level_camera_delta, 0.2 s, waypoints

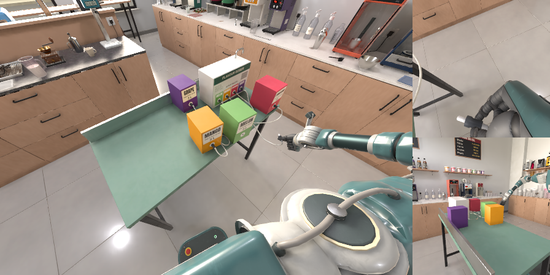R 412 606 447, -44 71 55, 87 50 5, 2, tips 15 34 124, 16 57 126, 7 46 63, -10 43 56, -22 42 51. Base. Camera 691, 0 80 61, 100 0 0

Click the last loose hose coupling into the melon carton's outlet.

R463503486502480500498t501530487i505470484m500499501r500500500l500500500 B500500500
